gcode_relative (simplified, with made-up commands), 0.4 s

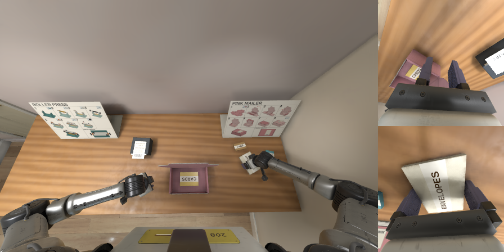R 295 -418 13, 0 0 -100, -44 90 0, 94. L 176 221 161, 0 0 -100, 86 51 0, 36. Base. Head 0 69. Camera 216 0 907, 36 0 -93, 0 -100 0

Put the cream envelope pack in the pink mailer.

T1 G91 G1 X0.2 Y0.0 Z0.9 A0.0 B0.0 C0.0 S88.0
